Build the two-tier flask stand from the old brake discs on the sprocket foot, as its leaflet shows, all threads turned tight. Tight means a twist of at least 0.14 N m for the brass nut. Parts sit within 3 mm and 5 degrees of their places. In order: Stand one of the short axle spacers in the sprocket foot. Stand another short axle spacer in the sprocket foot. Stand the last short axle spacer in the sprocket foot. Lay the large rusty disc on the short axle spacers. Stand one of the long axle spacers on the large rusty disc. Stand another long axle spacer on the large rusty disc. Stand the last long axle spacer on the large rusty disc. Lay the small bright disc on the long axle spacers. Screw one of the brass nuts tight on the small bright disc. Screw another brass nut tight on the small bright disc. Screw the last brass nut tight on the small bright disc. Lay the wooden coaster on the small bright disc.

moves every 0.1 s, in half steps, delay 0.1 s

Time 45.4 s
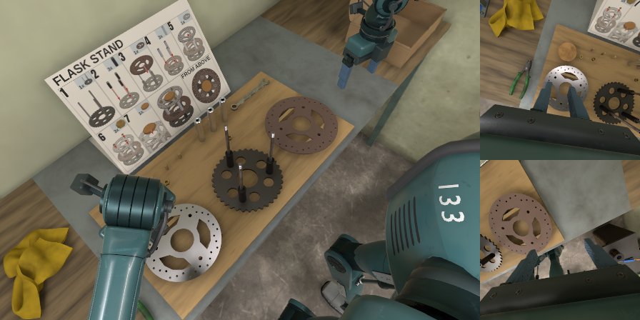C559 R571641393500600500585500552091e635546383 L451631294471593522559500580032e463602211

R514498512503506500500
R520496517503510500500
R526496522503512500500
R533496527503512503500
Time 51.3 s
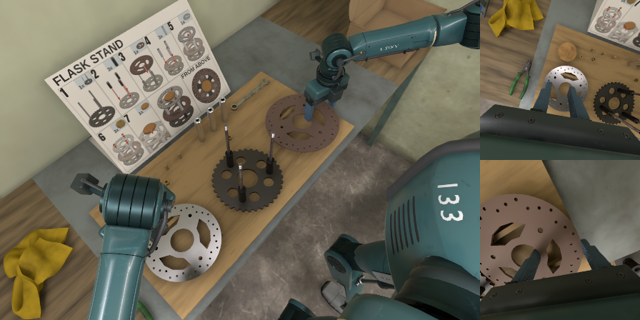C559 R554670393502600500584499554078e627599391 L451631294471593522559500580032e463602211

R494406497498476504500
R494402497497472503500
R494404497497472503500
R489404494497472503500
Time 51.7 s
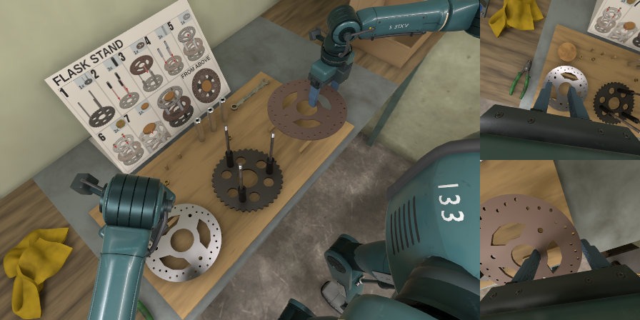C559 R553651392501600499573500568078e627594392 L451631294471593522559500580032e463602211

R484408488500468503500
R469418477499466501500e468474510
R452432468497464503500e450478510
R437450460497466503500
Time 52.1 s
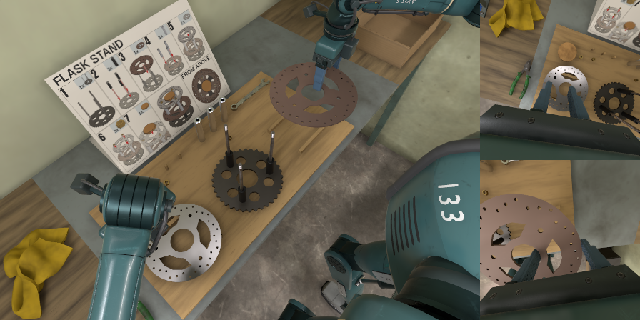C559 R548634389501600500555499584078e620589394 L451631294470593522559500580032e463602211

R429470454497466503500
R425484450497468503500
R423492448497470503500
R423494448496472501500
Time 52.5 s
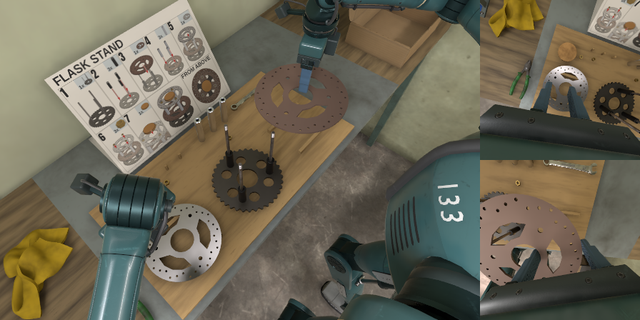C559 R533629380501600500533500595078e603588394 L451631294471593522559500580032e463602211

R422494450496472501500
R422496450497472503500
R423496448497472503500
R426500448496472501500
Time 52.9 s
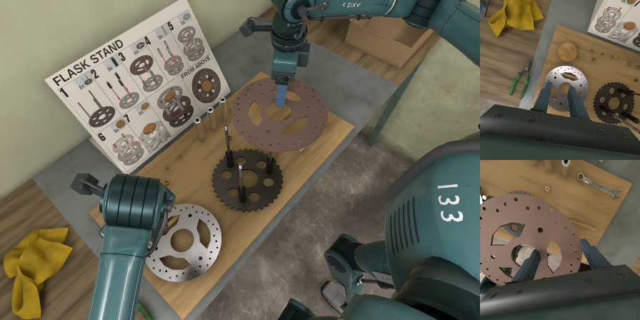C559 R517629369501600500512500599078e585588390 L451631294470593522559500580032e463602211

R425504450496476501500
R433508456497482500500
R448506464
R467504476
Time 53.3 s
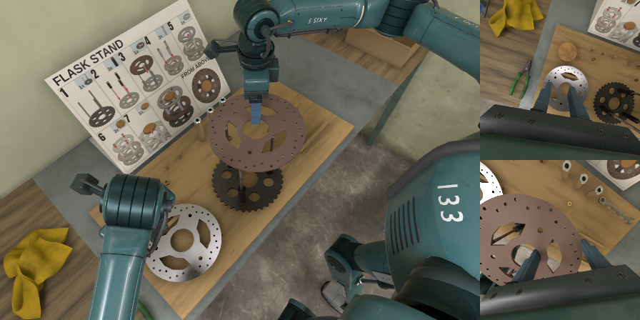C559 R502631360501600500497500600078e571588383 L451631294471593522559500580032e463602211

R486498488
R497496497496500501500
hold
hold
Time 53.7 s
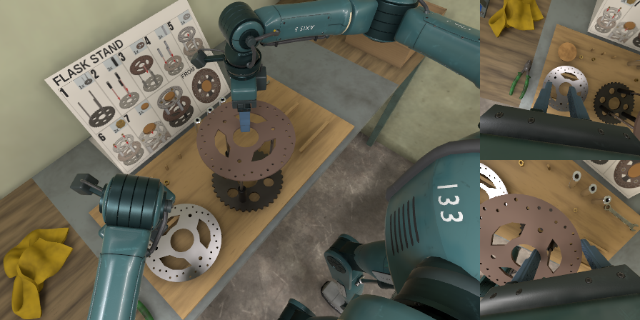C559 R499632358501600500497500600078e569589382 L451631294471593522559500580032e463602211

R501496499494500500500
R501500499493500501500
R501504499
R503506497494500503500
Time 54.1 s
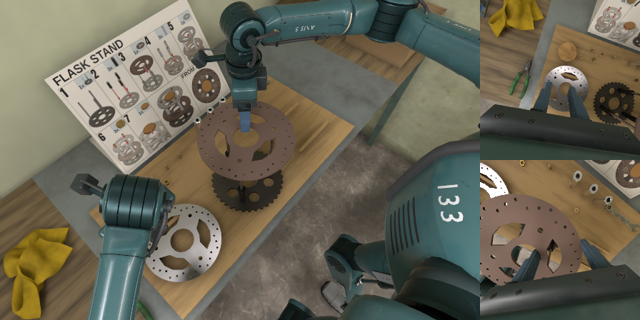C559 R499633358500600498496502600078e570589383 L451631294471593522559500580032e463602211

R501504499
R501504499
R501504499494500500500
R501506499
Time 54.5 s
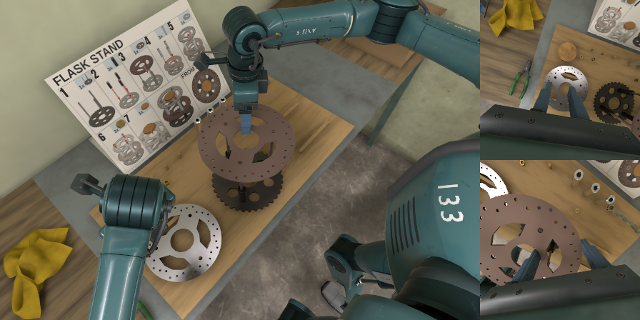C559 R499635358499600497496503600078e570591383 L451631294471593522559500580032e463602211

R500506500
R501506499
R500504497
R500504497
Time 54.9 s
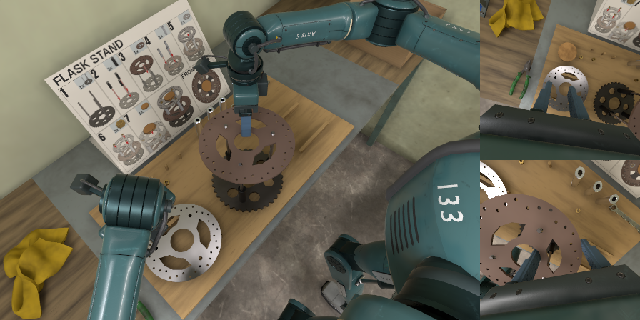C559 R500638358499600497496503600078e571592383 L451631294471593522559500580032e463602211

R500504497
R501506499
R501502499
hold
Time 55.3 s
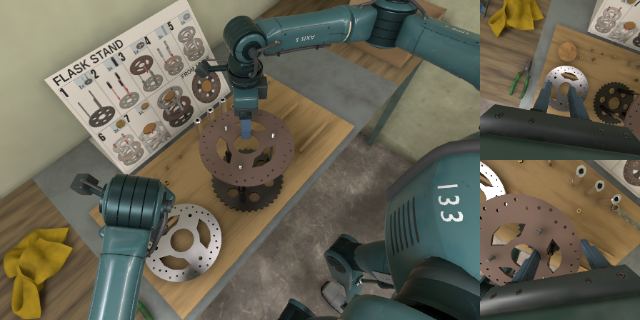C559 R500640358499600497496503600078e571593383 L451631294471593522559500580032e463602211

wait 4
R500494497
hold
hold
R500514497
R500536497497500500500
R501550499
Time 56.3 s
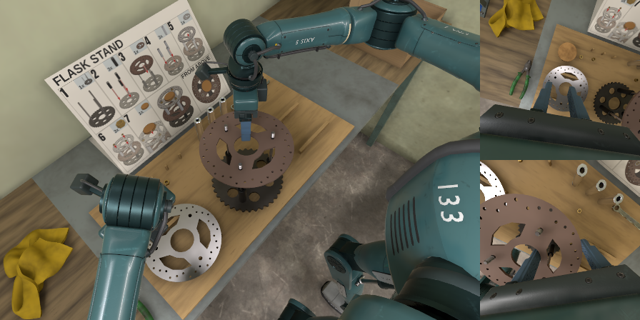C559 R499644357499600497496503600078e571595382 L451631294471593522559500580032e463602211

R501550499
R501552499
R500552497
R500544497
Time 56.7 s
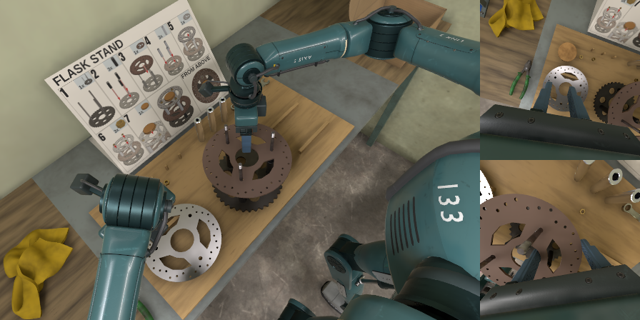C559 R499656357499600497496503600078e572600381 L451631294471593522559500580032e463602211

R500536497
R500524497
R500514497
R500504497497500500500
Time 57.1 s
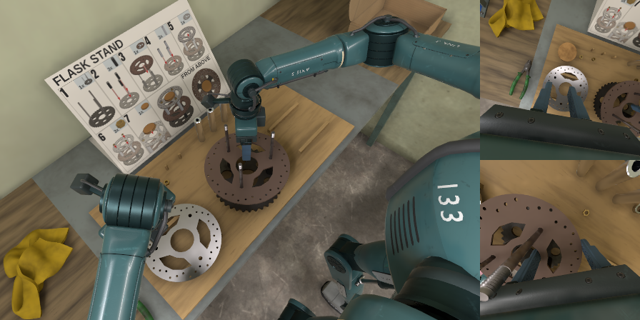C559 R499662357499600497496503600078e572603381 L451631294471593522559500580032e463602211

hold
hold
R500498497500500500514
hold
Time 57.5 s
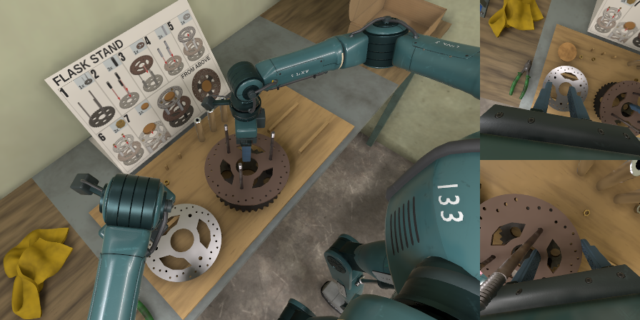C559 R499663357499600498496502600080e571603380 L451631294471593522559500580032e463602211

R501500499
hold
R501500501
R501478501
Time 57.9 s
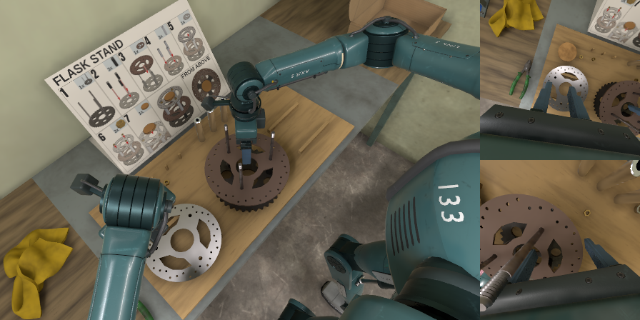C559 R499663357499600498496502600092e571603380 L451631294471593522559500580032e463602211

R503454500
R501434499
R500426500
R500434500
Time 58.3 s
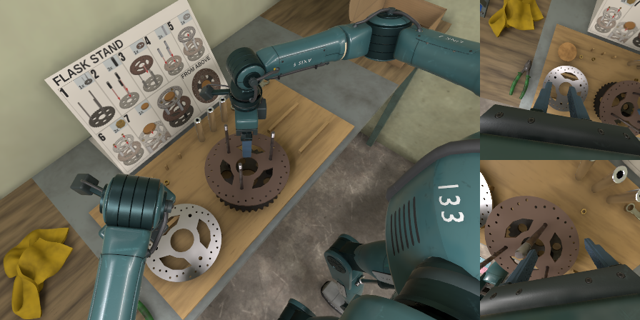C559 R500650357499600498496502600092e571598382 L451631294471593522559500580032e463602211

R501452499497500500500
R500476500
R500492500
hold
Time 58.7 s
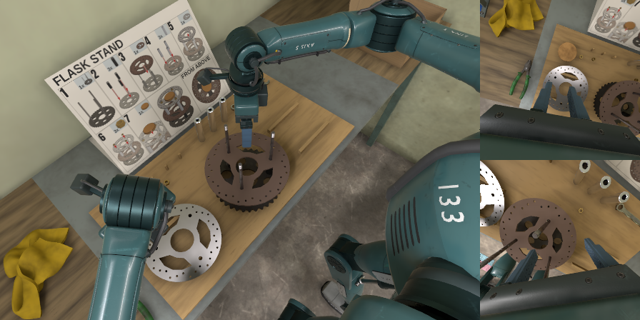C559 R500644357499600496496503600092e571595383 L451631294471593522559500580032e463602211

hold
hold
hold
R499502501
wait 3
